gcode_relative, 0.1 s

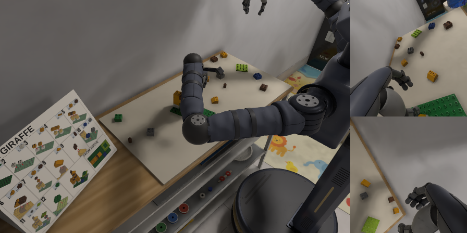R 568 -261 331, 0 0 -100, 91 42 0, 44, tips 15 17 124, 21 76 125, 4 76 125, -12 77 122, -28 79 109. L 520 166 125, 0 1 -100, -43 90 1, 43, tips 15 -17 124, 24 -76 125, 7 -75 125, -10 -41 62, -22 -40 56. Camera -72 937 889, 50 -51 -70, -71 -70 0

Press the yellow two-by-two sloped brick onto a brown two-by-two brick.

T1 G91 G1 X0.0 Y0.0 Z0.0 A0.0 B0.0 C0.0 S43.7
T2 G91 G1 X-6.2 Y-21.1 Z-10.1 A-0.1 B-0.2 C5.1 S43.8
T2 M100 (ring) 0.1 -0.9 0.5
T2 M100 (little) -0.6 -0.1 1.1
